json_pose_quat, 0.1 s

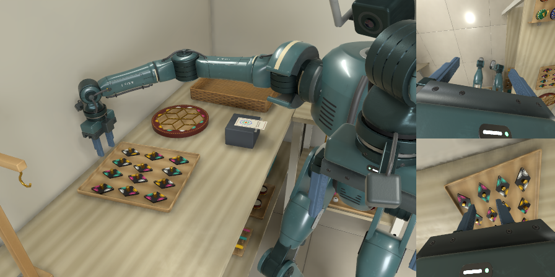R 408 -669 115, -2 -1 -100, -95 -32 2, 45. L 516 152 426, 0 0 -100, 0 -100 0, 110. Base. Camera 832 207 749, -60 -57 -56, -67 74 -4
{"right": {"position": [0.408, -0.669, 0.115], "rotation": [0.008, 0.813, -0.582, -0.006], "gripper": 0.045}, "left": {"position": [0.516, 0.152, 0.426], "rotation": [0.000, -1.000, -0.001, 0.000], "gripper": 0.110}, "base": [0.000, 0.000, 0.000]}

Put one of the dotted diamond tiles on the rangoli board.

{"right": {"position": [0.409, -0.669, 0.089], "rotation": [0.007, 0.813, -0.582, -0.005], "gripper": 0.024}}
